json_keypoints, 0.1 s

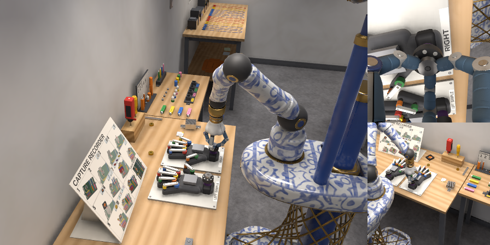R 358 -106 81, -1 -1 -100, -75 67 -1, 19, tips 0 -22 132, 15 10 132, -10 8 131. Base. Camera 290 1163 1013, 14 -83 -54, -98 -18 3
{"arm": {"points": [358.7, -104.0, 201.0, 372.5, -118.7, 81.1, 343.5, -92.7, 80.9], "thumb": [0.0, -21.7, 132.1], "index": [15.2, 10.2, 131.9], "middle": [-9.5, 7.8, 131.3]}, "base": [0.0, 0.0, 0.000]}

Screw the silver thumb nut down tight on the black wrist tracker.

{"arm": {"points": [357.7, -103.9, 200.8, 366.6, -112.9, 80.9, 347.6, -98.5, 80.7], "thumb": [0.0, -7.1, 123.9], "index": [-0.8, -0.4, 118.0], "middle": [5.5, -2.7, 117.2]}, "base": [0.0, -0.2, -0.001]}
